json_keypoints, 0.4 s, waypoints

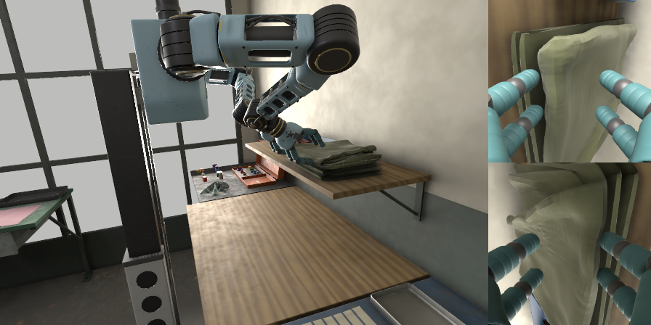R 436 -75 395, 79 0 -61, -61 0 -79, 50, tips 18 -33 131, 19 33 132, -19 33 131, -19 -34 131. L 439 76 395, 79 0 -61, 61 0 79, 50, tips 19 33 131, 19 -34 131, -19 -33 131, -19 33 131. Base. Camera 27 -797 589, 24 94 -25, 96 -27 -8
{"right": {"points": [341.5, -75.4, 468.9, 457.7, -75.4, 422.8, 414.5, -75.5, 367.4], "thumb": [18.2, -33.2, 130.8], "index": [18.6, 33.3, 131.5], "middle": [-18.6, 33.1, 130.9], "ring": [-18.6, -33.5, 130.8]}, "left": {"points": [344.7, 76.8, 468.6, 461.0, 76.4, 422.5, 417.7, 76.2, 367.0], "thumb": [18.6, 33.1, 131.0], "index": [18.6, -33.5, 131.5], "middle": [-18.6, -33.1, 131.3], "ring": [-18.6, 33.3, 131.0]}, "base": [0.0, 0.0, 0.000]}

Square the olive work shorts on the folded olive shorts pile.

{"right": {"points": [296.5, -75.9, 485.2, 412.6, -75.9, 439.1, 369.9, -76.0, 384.1], "thumb": [18.2, -33.7, 130.9], "index": [18.6, 32.8, 131.5], "middle": [-18.6, 33.3, 130.5], "ring": [-18.6, -33.6, 131.1]}, "left": {"points": [295.4, 76.8, 485.2, 411.4, 76.5, 438.8, 368.2, 76.6, 383.6], "thumb": [18.6, 33.6, 131.4], "index": [18.6, -33.8, 131.4], "middle": [-18.6, -32.7, 131.3], "ring": [-18.6, 33.5, 131.2]}}
